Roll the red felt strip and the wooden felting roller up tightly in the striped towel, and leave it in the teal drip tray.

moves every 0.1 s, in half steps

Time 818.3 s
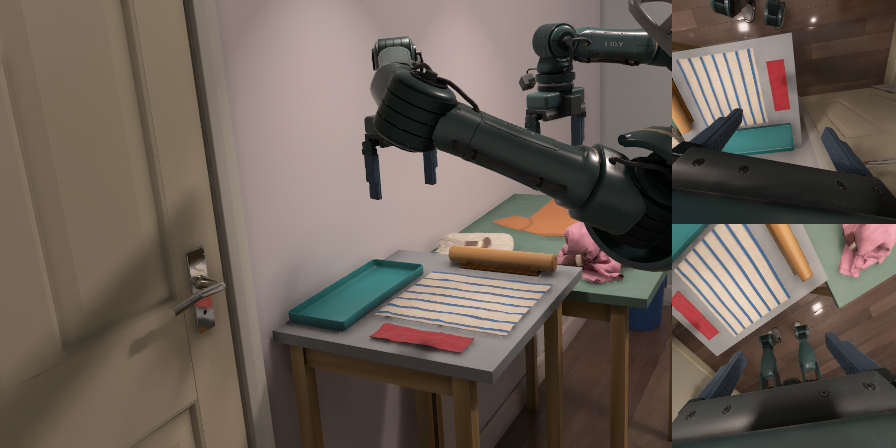C515 R595572593499600501581500559110e667531614 L522570554500600501419501441110e521528479

hold
B503498505
B512492518
B524484535
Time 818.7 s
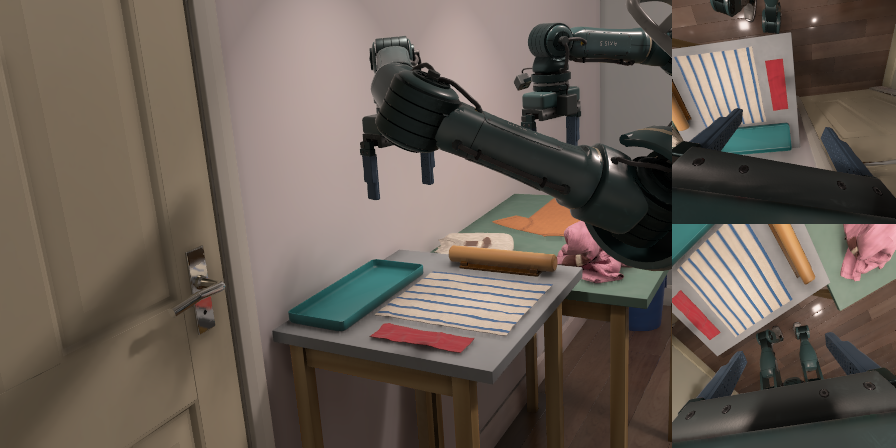C515 R592572594499600501579500562110e664531617 L520570553500600501421501438110e522528479

B536478550
B543473561
B547471567
B546472566
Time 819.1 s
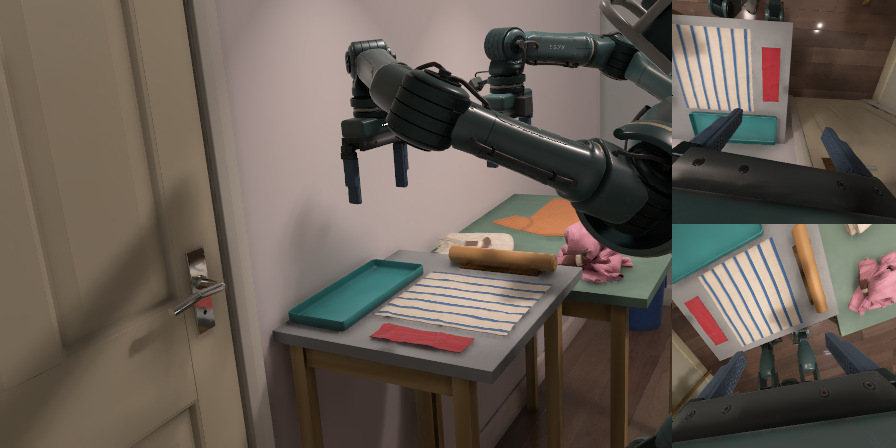C515 R573572606499600501566500575110e642531639 L510570552500600501434501425110e525528479

B542475561
B535479550
B525484536
B513492519
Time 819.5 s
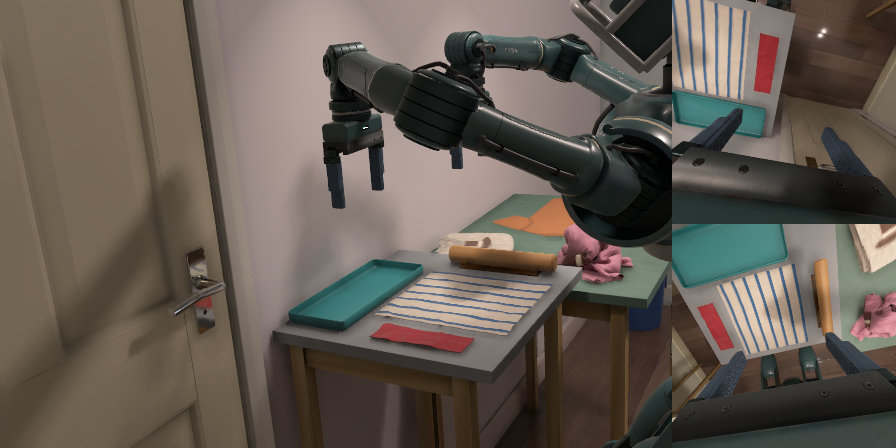C515 R558572612500600500555500583110e618531655 L502570549500600501445501417110e528528479

hold
hold
hold
hold
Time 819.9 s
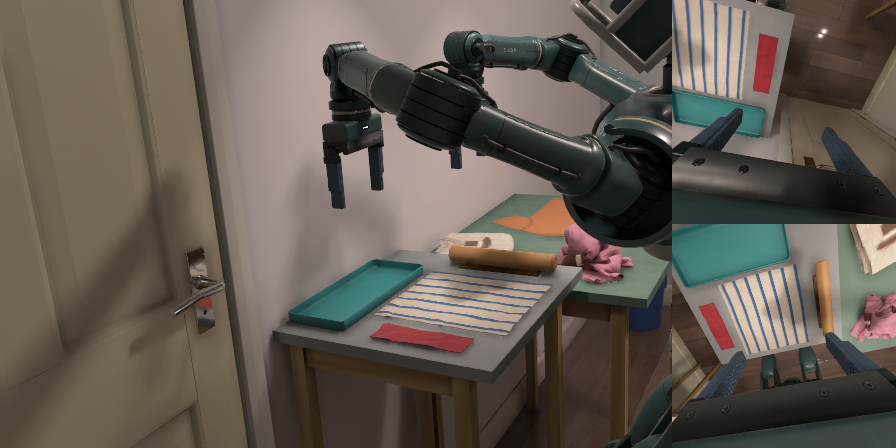C515 R558572611499600500555500584110e617531656 L502570549500600501445501416110e528528478

hold
hold
R501500502500500500460 L500502500500500500460
R506508511500500500460 L501512507500500500460
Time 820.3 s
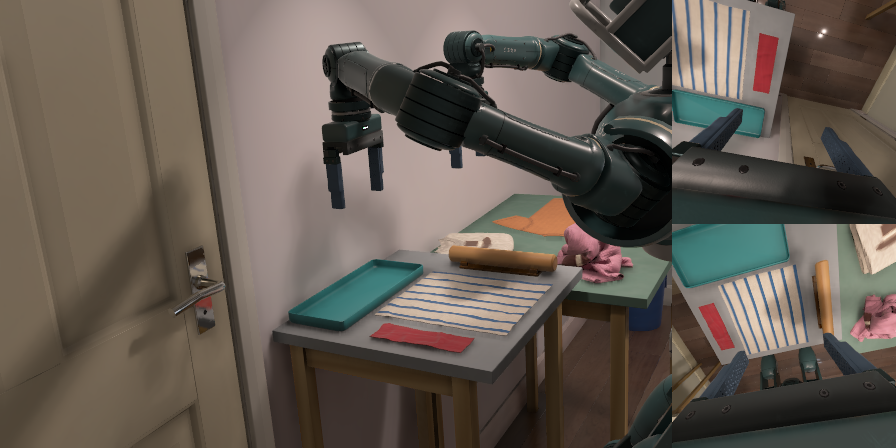C515 R558572611499600500555500584100e617531656 L502571549500600501445501416110e528528478

R513518520500500500461 L505526516500500500460
R521530534 L508544527
R531542547 L510562535
R536558556 L509578541500500500460
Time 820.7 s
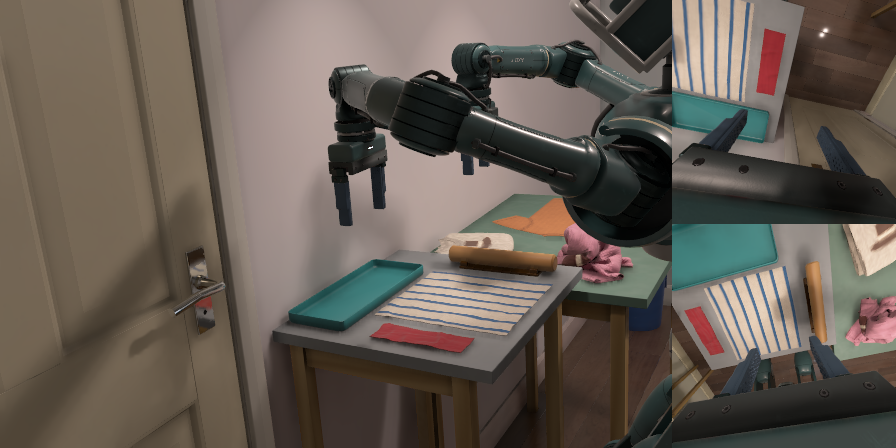C515 R563580619499600500555500584066e623535661 L504582555500600501445501416093e526531482

R538568559499498498500 L510588543500500500460e483518534
R537574557 L508594537500500500460e483522534
R535578554 L509596531500500500460e483526534
R530582545 L508598527500498500464e483530531
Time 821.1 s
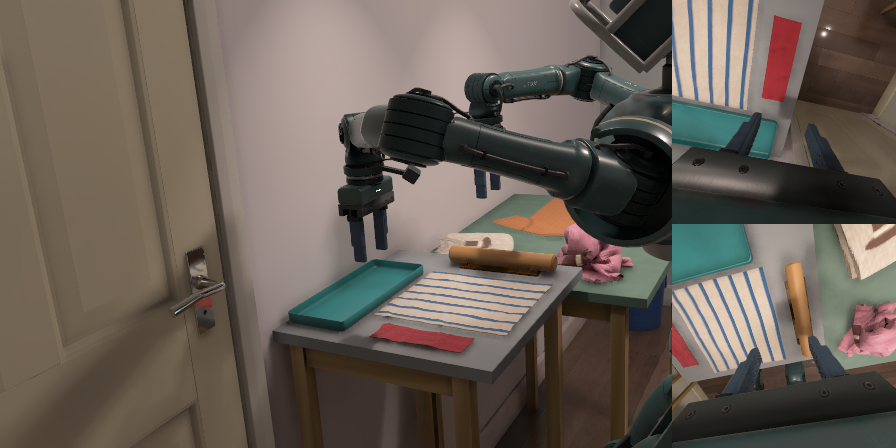C515 R571596632500600500554501584066e634545669 L506602563500600500445500416057e522535489

R526586540502500499500 L506598523e483534531
R521584534 L505594519e485536530
R519578528 L502586516e488534527
R515568519 L503572510
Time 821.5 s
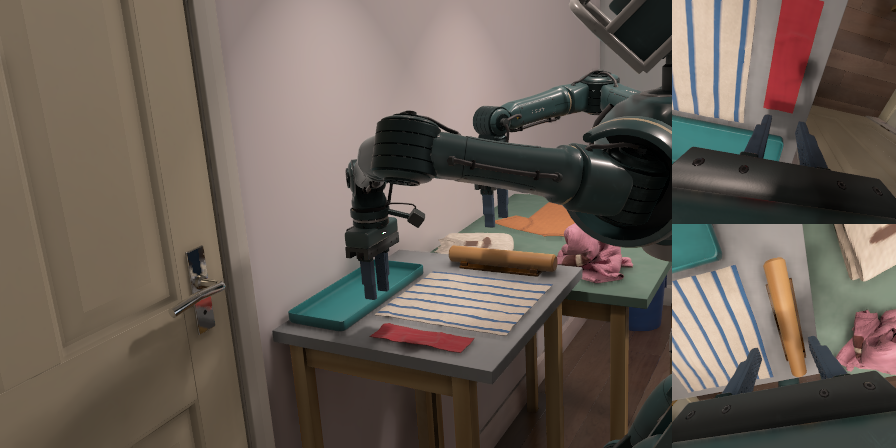C515 R575614639500600500554500584066e641553673 L507622567501600500446500416034e519543496

R510554513 L502556506
R506538508 L501540504
R505526506 L500526503
L500512500
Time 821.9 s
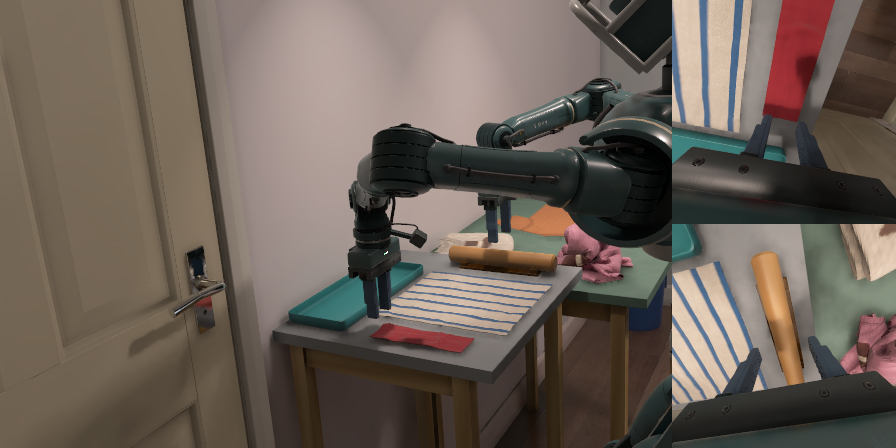C515 R576621640500600500554500584066e643558673 L507630568501600500446500416034e518547498

R500502500 L500504500
hold
hold
R500506500 L500506500
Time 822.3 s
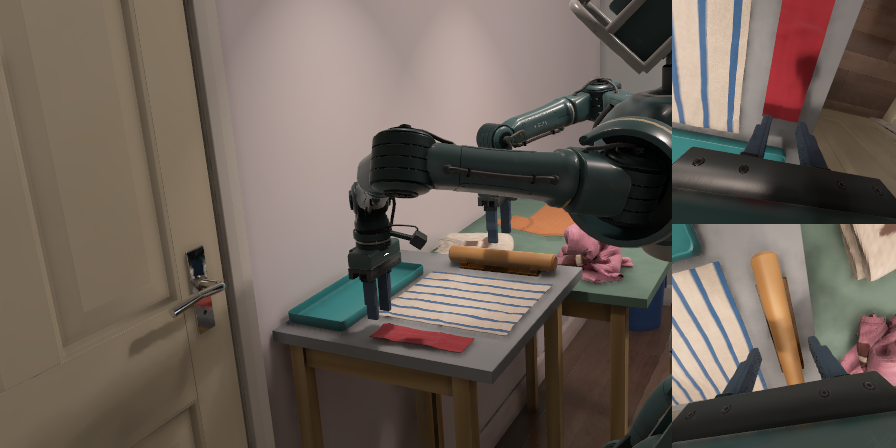C515 R576622640500600500554500584066e643558673 L507630568500600500446500416034e518548498

R499516498e497496500 L503514500
R500526497e494502499 L503524500
R500532497 L501532502
R502536499 L500534500
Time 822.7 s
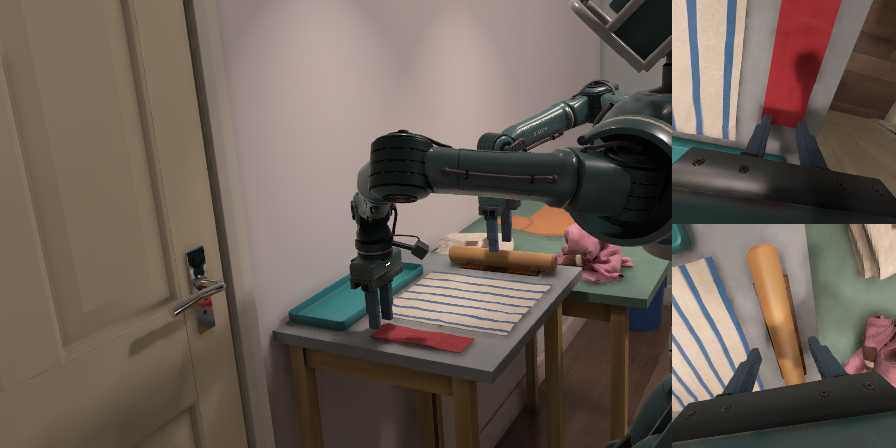C515 R576627640500600500554500584066e642559673 L507636568501600500446500416034e517550499

R500532500 L500532500
R500524500 L500522500
R500516500 L500516500
hold
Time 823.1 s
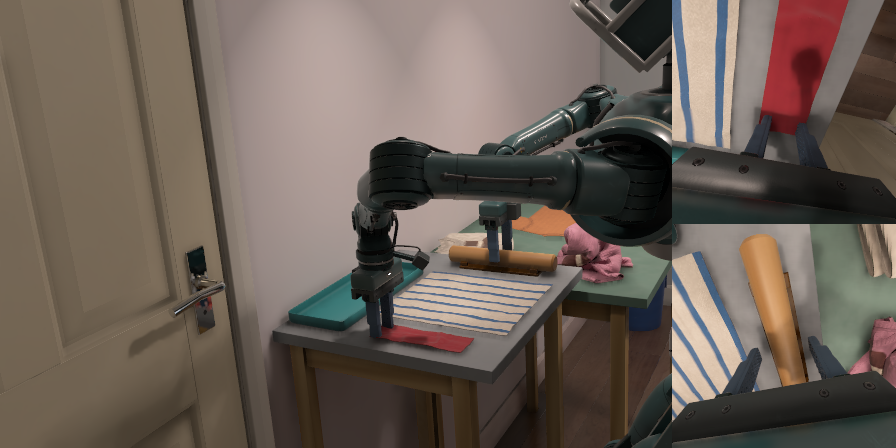C515 R576632640500600500554500584066e641561673 L507640568500600500446501416034e517552500

hold
hold
R498506501 L500506500498500501490
R496512501 L500508500498498501490
R494516502 L500506500500500500490
